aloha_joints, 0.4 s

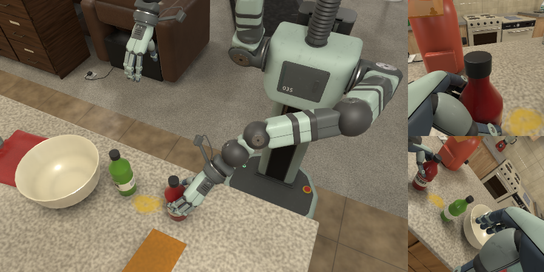R joints 161 -9 -78 102 -76 -31 -3, 391 -404 298, 0 0 -100, 100 0 0, 81, tips 13 -10 103, 18 89 104, 3 90 105, -11 90 102. L joints 108 -8 68 64 33 11 13, 620 -201 102, 10 -70 -71, -99 -15 0, 51, tips 13 -7 105, 18 -70 105, 3 -71 105, -11 -69 102. Torso joints 707. Camera 948 43 825, -58 -28 -76, -43 90 0
[1.889, -0.145, 1.181, 1.109, 0.584, 0.187, 0.222, 0.63, 0.013, -0.007, 0.105, 0.018, -0.070, 0.105, 0.003, -0.071, 0.105, -0.011, -0.069, 0.102, 2.809, -0.153, -1.354, 1.775, -1.329, -0.547, -0.054, 1.00, 0.013, -0.010, 0.103, 0.018, 0.089, 0.104, 0.003, 0.090, 0.105, -0.011, 0.090, 0.102, 0.707]

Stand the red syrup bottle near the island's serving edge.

[1.889, -0.144, 1.180, 1.104, 0.583, 0.182, 0.219, 0.44, 0.015, -0.039, 0.098, 0.017, -0.050, 0.102, 0.004, -0.061, 0.103, -0.010, -0.064, 0.102, 2.809, -0.154, -1.354, 1.775, -1.329, -0.547, -0.054, 1.00, 0.013, -0.010, 0.103, 0.018, 0.089, 0.104, 0.003, 0.090, 0.105, -0.011, 0.090, 0.102, 0.707]
